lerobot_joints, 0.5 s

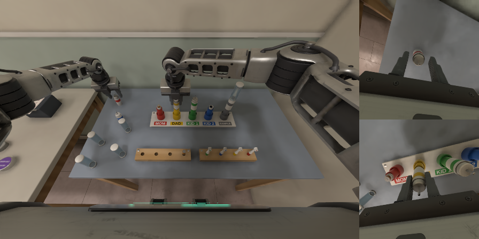R joints 83 8 -97 76 -102 78 -109, 496 16 137, 14 0 -99, -1 -100 0, 27. L joints 75 36 -94 45 -94 60 -160, 611 360 67, 21 3 -98, 15 -99 1, 46. Torso joints 453. Base. Head 0 54. Camera 113 0 536, 58 0 -81, 0 -100 0
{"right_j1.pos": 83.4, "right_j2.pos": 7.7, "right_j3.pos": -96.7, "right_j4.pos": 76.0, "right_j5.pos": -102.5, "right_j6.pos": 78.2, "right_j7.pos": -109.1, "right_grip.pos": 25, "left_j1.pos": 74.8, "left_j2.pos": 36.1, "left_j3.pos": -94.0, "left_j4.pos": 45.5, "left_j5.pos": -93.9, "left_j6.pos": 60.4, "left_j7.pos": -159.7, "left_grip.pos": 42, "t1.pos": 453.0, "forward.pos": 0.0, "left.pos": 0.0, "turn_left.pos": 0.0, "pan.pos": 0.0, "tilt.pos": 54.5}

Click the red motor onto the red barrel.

{"right_j1.pos": 81.9, "right_j2.pos": 4.3, "right_j3.pos": -95.1, "right_j4.pos": 65.5, "right_j5.pos": -96.9, "right_j6.pos": 80.6, "right_j7.pos": -117.3, "right_grip.pos": 16, "left_j1.pos": 71.6, "left_j2.pos": 32.8, "left_j3.pos": -93.8, "left_j4.pos": 39.6, "left_j5.pos": -93.6, "left_j6.pos": 57.5, "left_j7.pos": -162.1, "left_grip.pos": 16, "t1.pos": 453.0, "forward.pos": -0.1, "left.pos": -0.1, "turn_left.pos": 0.0, "pan.pos": 0.0, "tilt.pos": 54.4}
